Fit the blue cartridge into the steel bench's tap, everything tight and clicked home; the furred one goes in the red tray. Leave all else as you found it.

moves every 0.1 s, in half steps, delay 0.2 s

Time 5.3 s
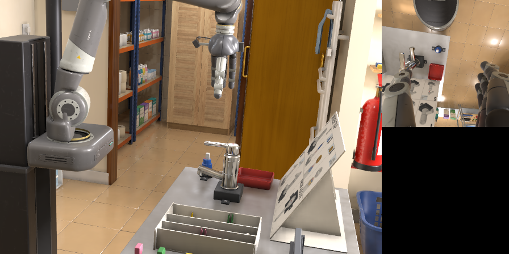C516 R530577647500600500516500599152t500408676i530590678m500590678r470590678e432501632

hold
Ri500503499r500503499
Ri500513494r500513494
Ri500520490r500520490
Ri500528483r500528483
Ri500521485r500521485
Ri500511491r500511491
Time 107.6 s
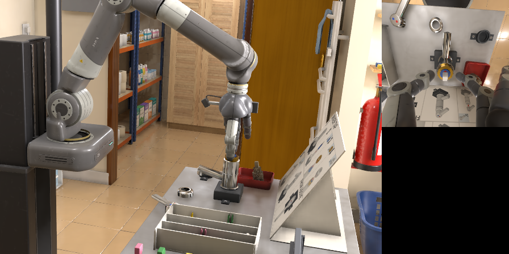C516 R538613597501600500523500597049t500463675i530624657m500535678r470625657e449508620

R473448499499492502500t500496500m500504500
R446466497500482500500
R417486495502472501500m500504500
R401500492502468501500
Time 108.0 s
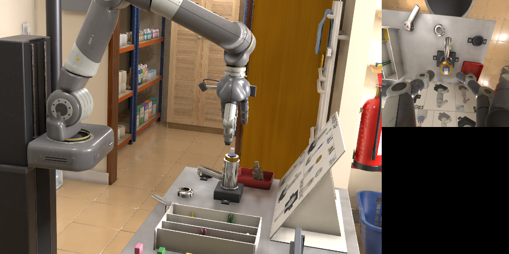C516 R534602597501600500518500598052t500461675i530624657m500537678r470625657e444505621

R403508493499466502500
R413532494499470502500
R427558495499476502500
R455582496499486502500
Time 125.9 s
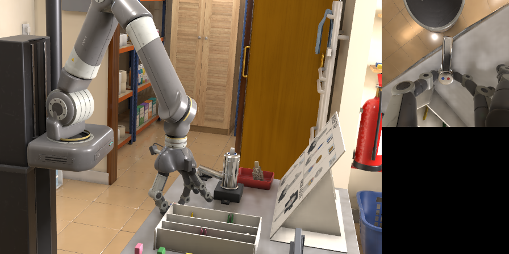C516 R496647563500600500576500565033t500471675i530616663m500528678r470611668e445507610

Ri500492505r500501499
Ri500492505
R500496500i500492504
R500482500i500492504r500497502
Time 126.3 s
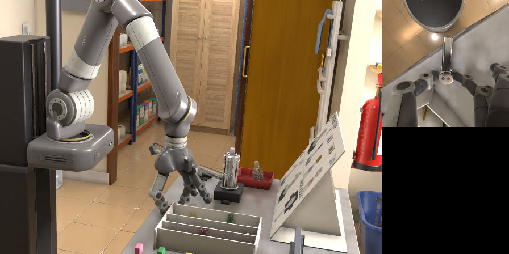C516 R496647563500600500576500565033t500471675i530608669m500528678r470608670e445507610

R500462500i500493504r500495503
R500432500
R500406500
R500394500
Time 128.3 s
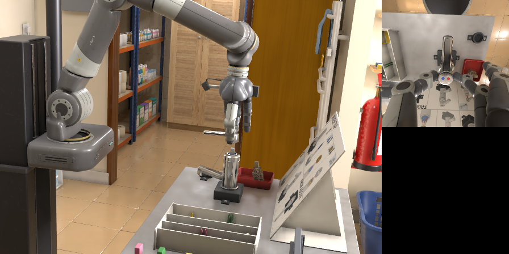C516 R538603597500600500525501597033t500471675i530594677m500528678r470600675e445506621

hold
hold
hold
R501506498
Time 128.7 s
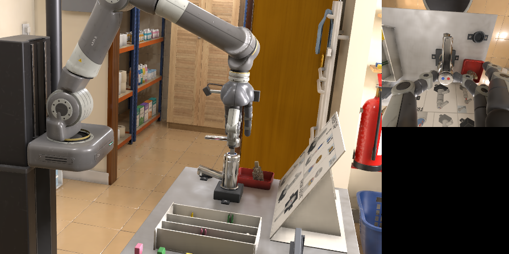C516 R538606597500600500523500597033t500471675i530594677m500528678r470600675e447507621

R499512497500502500500
R499516497
R499516497500502500500
R500516500
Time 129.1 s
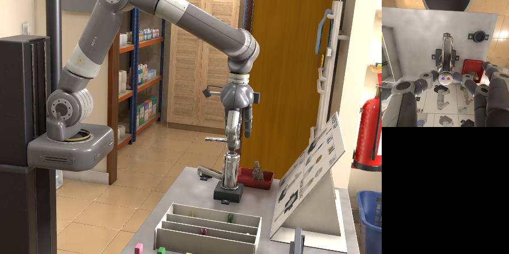C516 R538607597500600500524500597033t500471675i530594677m500528678r470600675e448507620

R500514500
R500512500e506502506
R500512500
R500514500
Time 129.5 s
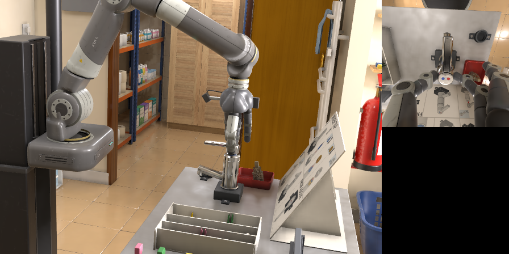C516 R538611597500600500525500597033t500471675i530594677m500528678r470600675e449507620

R500518500
R500522500
R500524500
R501524498
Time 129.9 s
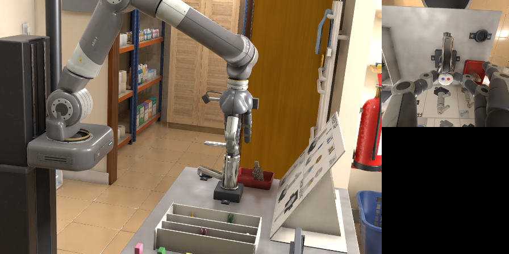C516 R538612597501600500525500597033t500472675i530594677m500528677r470600675e449507621

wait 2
R500514500
R500506500
R501500498
R501496498
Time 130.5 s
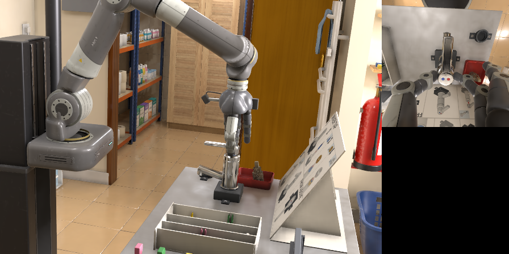C516 R538612597501600500525500597032t500472675i530594677m500528677r470600675e449507621

R501496498
R501496498500500500500
hold
hold
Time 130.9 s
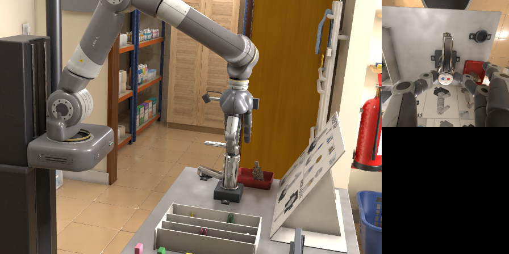C516 R538612597500600500525500597033t500471675i530594677m500528677r470600675e449507621

R501498498t500514495m500477492
Rt500499500m500499500
Rt500498500m500501500
Rt500499500
R500484500t500499500m500501500
R500464500t500498500m500501500
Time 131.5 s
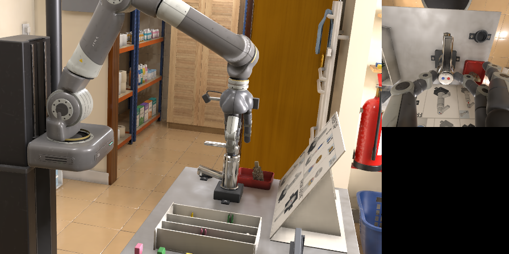C516 R538611597500600500525500597037t500469675i530594677m500530678r470600675e449507621

R495434502t500488500i500514493m500511500r500511493
R486412503t500480500i500519489m500519500r500515491
R464410511t500481500i500522486m500517500r500515490
R445424516i500515489r500513490
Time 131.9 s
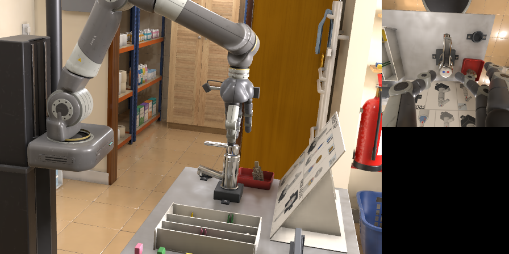C516 R538603597500600500525500597043t500466676i530597675m500533678r470602673e446506621

R448450515i500512491r500505496
R464470511i500507494m500502500r500506495
R483488505r500505496
Ri500502498r500505496
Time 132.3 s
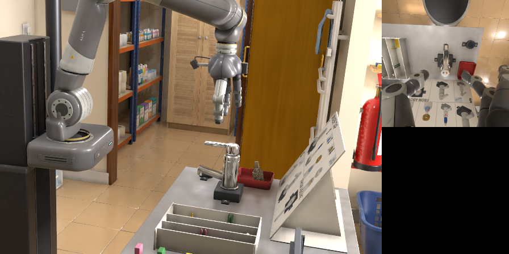C516 R527586600501600500525500597078t500448676i530622659m500550678r470617664e433502624

Rr500505496
Rr500505496
hold
Rr500502498
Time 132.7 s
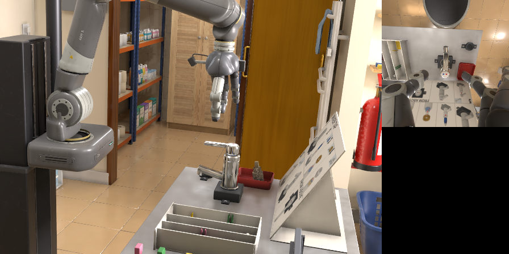C516 R526585600500600500525500597079t500448676i530624657m500550678r470621660e431501624

Rr500502498
hold
Rr500503497
hold
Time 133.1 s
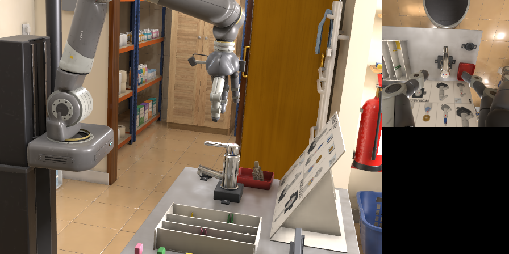C516 R526585600500600500525500597079t500448676i530625657m500550678r470622659e432501624

hold
hold
hold
hold
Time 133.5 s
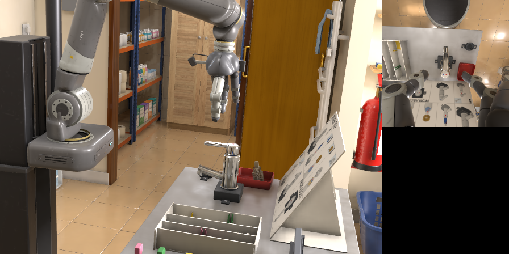C516 R526585600500600500525500597079t500448676i530625657m500550678r470622659e432501624

done
